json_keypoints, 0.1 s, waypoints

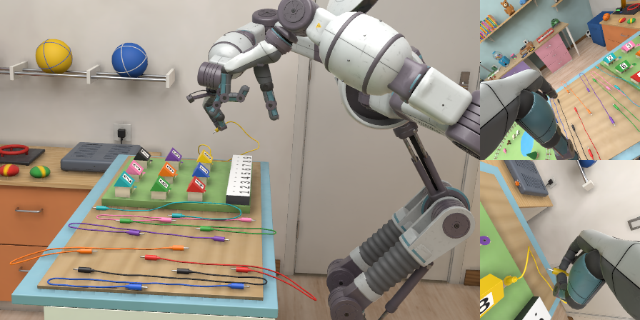R 565 -261 154, -38 -17 -91, 39 -92 0, 0, tips 25 47 133, 27 74 135, 9 56 78. L 429 499 387, 0 0 -100, -100 0 0, 83, tips 21 14 152, 22 -125 154, 8 -55 93. Base. Camera 307 1909 688, 8 -96 -28, -99 -10 5
{"right": {"points": [610.3, -241.0, 262.9, 561.0, -251.9, 153.6, 568.9, -270.2, 153.7], "thumb": [24.7, 47.2, 132.6], "index": [26.7, 74.0, 134.8], "middle": [8.9, 55.8, 78.4]}, "left": {"points": [428.5, 498.7, 506.9, 377.0, 498.8, 386.8, 480.4, 498.7, 387.0], "thumb": [21.4, 13.8, 151.9], "index": [22.0, -125.5, 154.1], "middle": [8.1, -54.7, 92.8]}, "base": [0.0, 0.0, 0.000]}

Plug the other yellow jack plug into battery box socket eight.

{"right": {"points": [555.5, -181.0, 237.2, 485.1, -209.4, 143.7, 495.4, -227.2, 143.6], "thumb": [25.5, 53.3, 129.5], "index": [27.6, 68.8, 132.4], "middle": [8.9, 55.8, 78.3]}, "left": {"points": [428.3, 498.1, 506.0, 376.3, 498.1, 386.1, 480.2, 498.1, 386.0], "thumb": [21.4, 13.5, 151.9], "index": [21.8, -129.6, 152.5], "middle": [8.1, -54.7, 92.7]}}
